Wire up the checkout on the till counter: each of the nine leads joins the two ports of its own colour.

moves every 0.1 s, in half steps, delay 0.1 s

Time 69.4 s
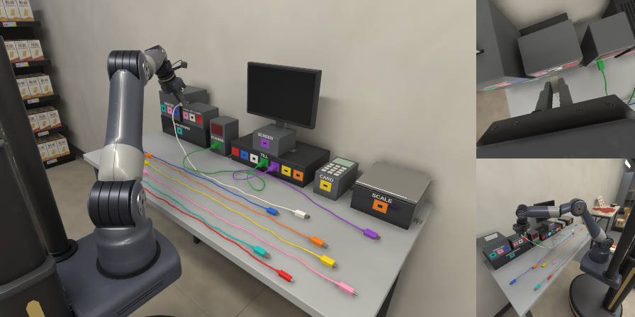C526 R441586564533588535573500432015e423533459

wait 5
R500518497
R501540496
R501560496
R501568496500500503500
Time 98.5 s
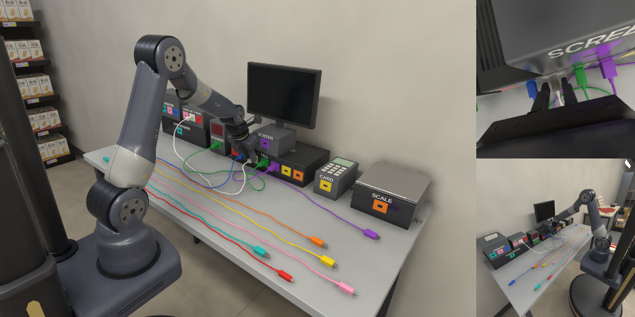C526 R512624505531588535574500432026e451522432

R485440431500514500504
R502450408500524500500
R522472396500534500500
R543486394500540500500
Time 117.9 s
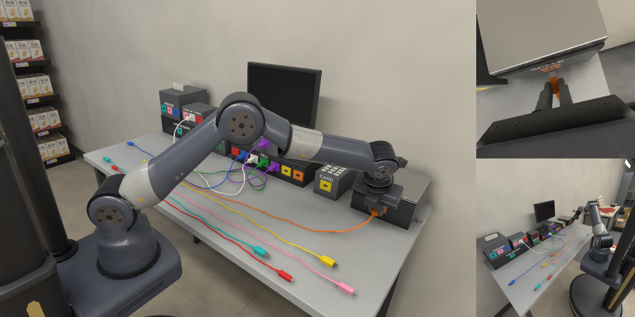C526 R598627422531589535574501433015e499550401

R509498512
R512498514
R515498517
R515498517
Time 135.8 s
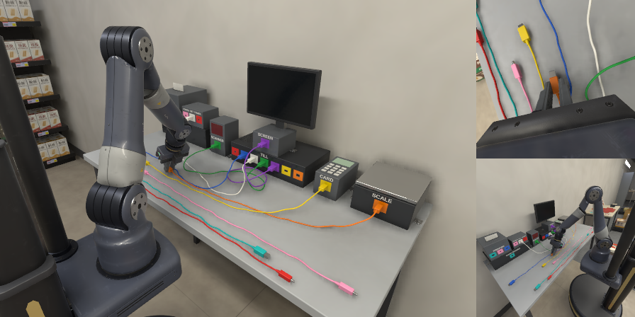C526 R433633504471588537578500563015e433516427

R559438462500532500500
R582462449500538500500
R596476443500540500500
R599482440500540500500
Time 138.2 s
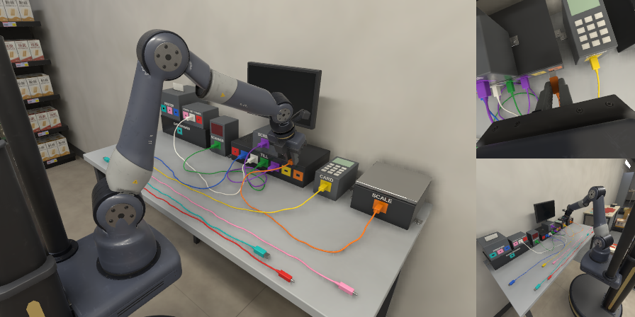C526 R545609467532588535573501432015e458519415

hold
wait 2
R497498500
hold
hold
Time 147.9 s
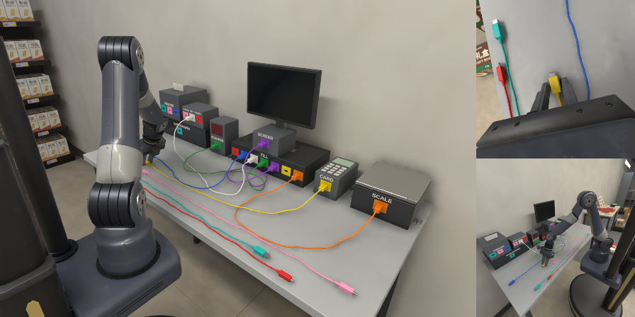C526 R405636522465588531567500574026e425524445

R500498497502500501474
hold
R501498498500500500500
hold
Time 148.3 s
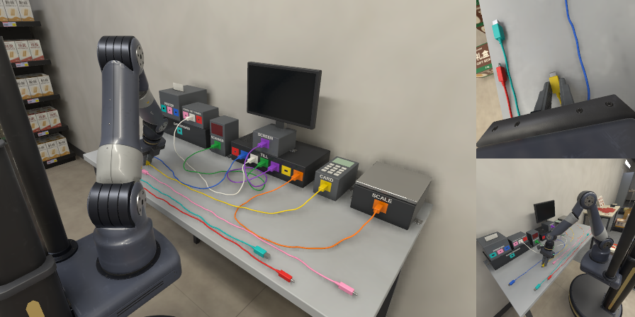C526 R405636522465588532567500574017e425524445

hold
hold
R501490498500502500500
R501474496500504500500
R497448480500510500500
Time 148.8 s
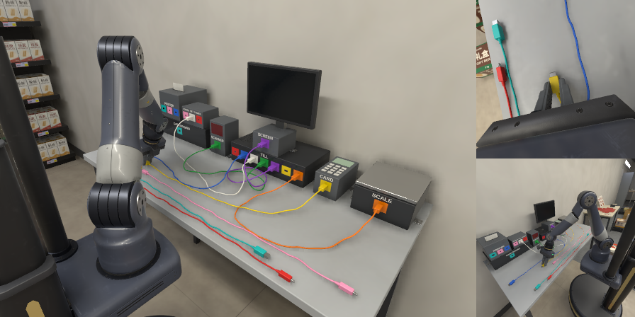C526 R405636522465588532568500574017e425523445

R495430461500516500500
R491442430500522500500
R492468406500524500500
R506482394500524500500
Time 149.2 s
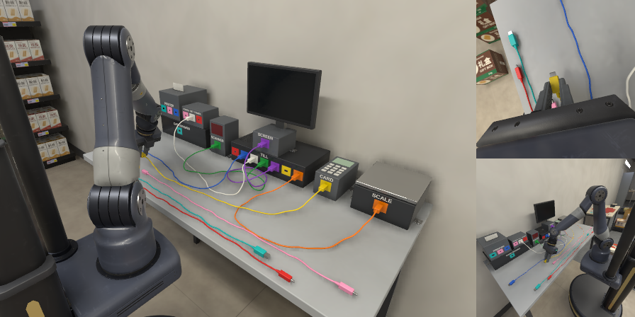C526 R403623511470588537577500563017e423515423

R527488395500524500500
R547492402500524500500
R562494406498524499500
R573494415497524500500
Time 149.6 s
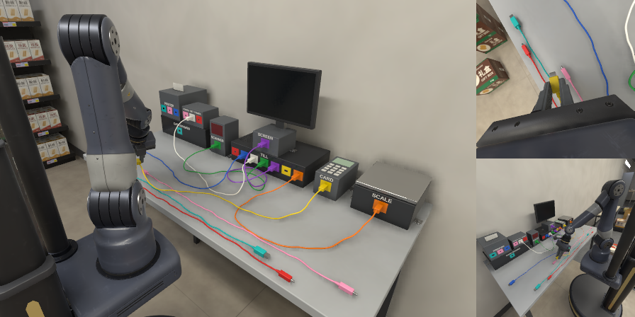C526 R408621491476588542587500550017e424512405

R581494421499524502500
R586494427500524500500
R591496431498524499500
R588496434498524499500
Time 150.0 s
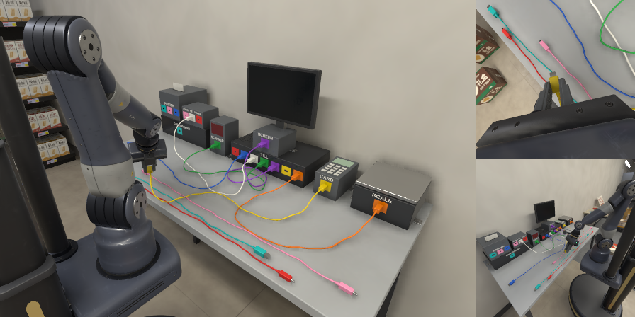C526 R425620473483588545594501533017e422513384

R589494432498524499500
R588494431498522499500
R589496430498522499500
R590496425498524499500
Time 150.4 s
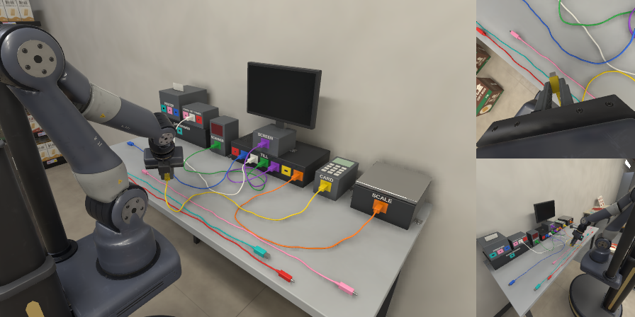C526 R444619458491588547599501516017e408516377

R587494426498524499500
R591492426498526499500
R598492434498526499500
R603490450498528499500
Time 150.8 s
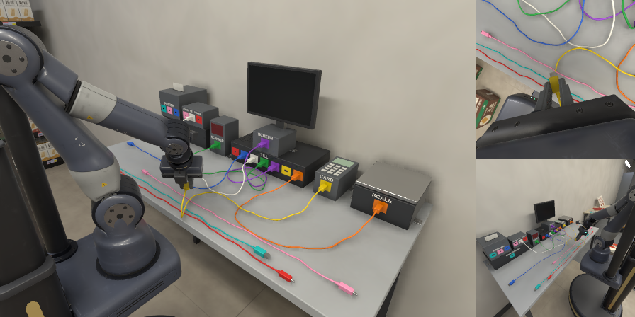C526 R462617441501588548600501497017e398516390

R609486470498530499500
R610484498498530499500
R608482527500530500500
R600482551500526500500
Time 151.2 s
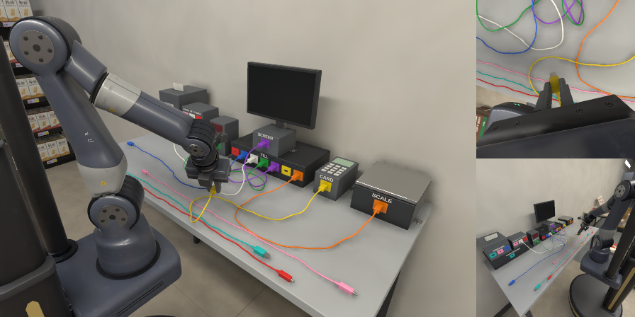C526 R484615435511588546597501476017e411513397

R593482566501524498500
R589484575501524498500
R586486576500524500500
R586488576500524500500
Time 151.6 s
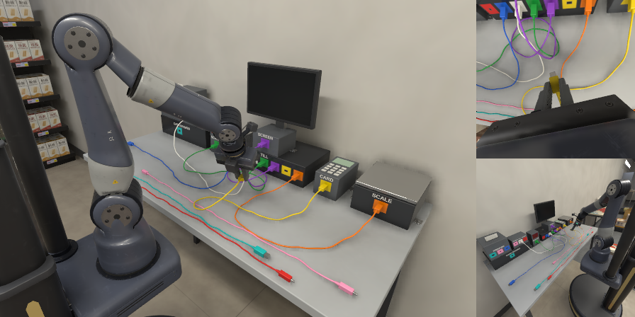C526 R505611448519588543591501458017e428512401

R586492578501524498500
R583496579501522498500
R583498576501522498500
R572498567501520498500
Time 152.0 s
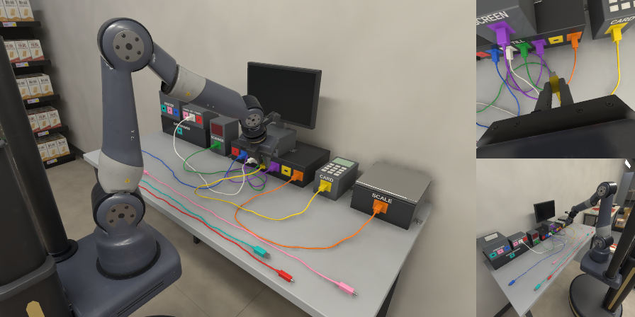C526 R523609464526589538582501442017e443514409

R556498552501516498500
R537498534500510500500
R519500517500506500500
R508500506
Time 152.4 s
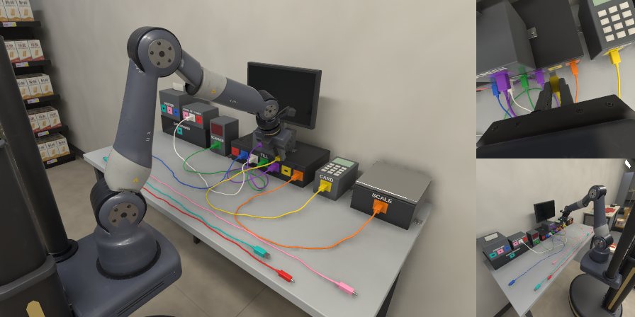C526 R536609476531588535574501433017e454518417

hold
hold
R498498499
hold
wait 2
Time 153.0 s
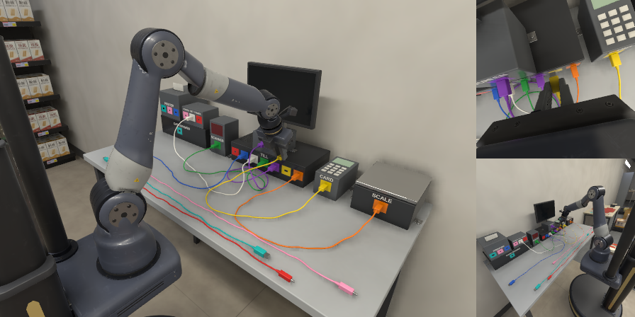C526 R537609477532588535573501432017e454519418

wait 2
R500518497
R498540496500500497500
R498558496
R497566498
R500556500500498500500
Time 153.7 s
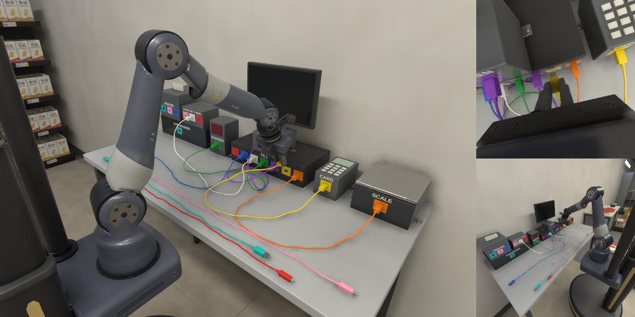C526 R537619477533588534573500432017e459521421

R503536502
R505520506
R510506510
R510500510
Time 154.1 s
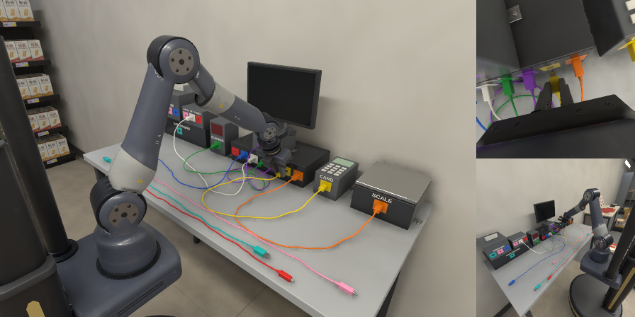C526 R537626478532588535574500432017e462523423

R510498510
R510498513
R515498517
R521498521
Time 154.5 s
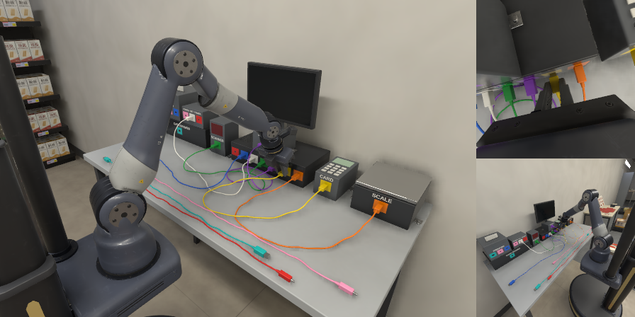C526 R539627480532588534574500433017e464524424

R525498524
R520498520
hold
R515498514
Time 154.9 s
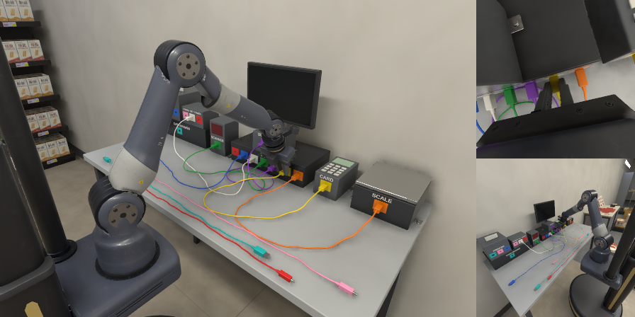C526 R540626481530589533574500432017e465525425

R510498507
R503498500
R496498495
R496498495
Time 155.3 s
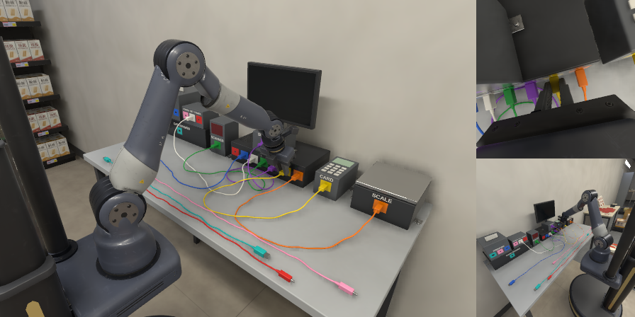C526 R540627481532588534574500433017e464524425

hold
hold
R498498496500500500510
R500498497500500500511
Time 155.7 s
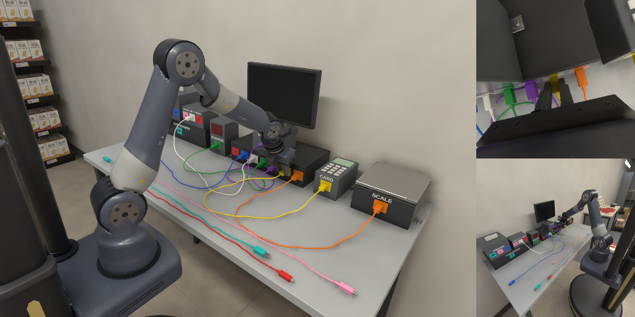C526 R540627481532588535574500433017e464524425

hold
R498498499
hold
R497496498
R488480489
